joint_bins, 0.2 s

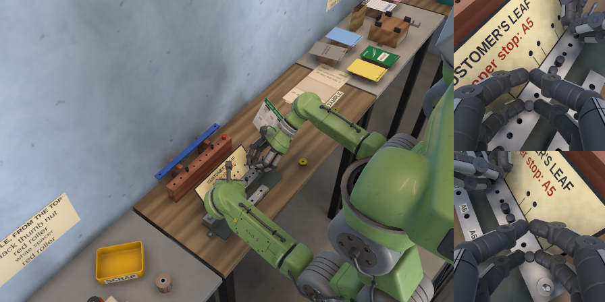R joints 7 -25 71 49 72 -96 45, 536 -86 63, 30 64 -71, 90 -43 0, 0, tips 18 -8 146, 18 7 146, -18 12 147, -18 -12 147. L joints -4 -27 62 63 61 -84 58, 536 26 62, 39 -59 -70, -83 -55 0, 0, tips 18 6 146, 18 -8 146, -18 -12 147, -18 12 147. Torso joints 763. Base. Camera 20 602 1078, 46 -50 -74, -77 -64 -5

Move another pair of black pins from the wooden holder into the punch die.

128 128 128 128 128 128 128 37 128 123 129 128 134 129 128 134 129 128 122 129 128 128 128 128 128 128 128 38 128 135 129 128 122 129 128 123 129 128 133 129 128 128 128 128
